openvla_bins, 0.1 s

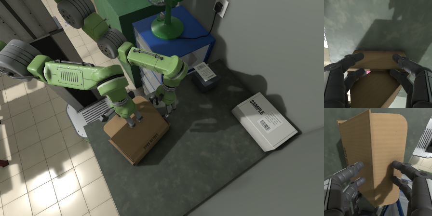R -136 37 655, 0 44 90, -75 -60 29, 55, tips 18 -36 147, 18 35 146, -18 36 147, -18 -36 146. L -7 7 783, -23 60 77, 75 61 -26, 56, tips 18 36 147, 18 -36 147, -18 -37 147, -18 35 146. Base. Camera 799, 2 -42 -91

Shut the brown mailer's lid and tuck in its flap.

127 130 135 122 134 125 113 128 128 128 128 128 128 128 128 128 128 128 128 128 128 128 128 128 128 114 128 128 128 128 128 128 128 128 128 128 128 128 128 128 128
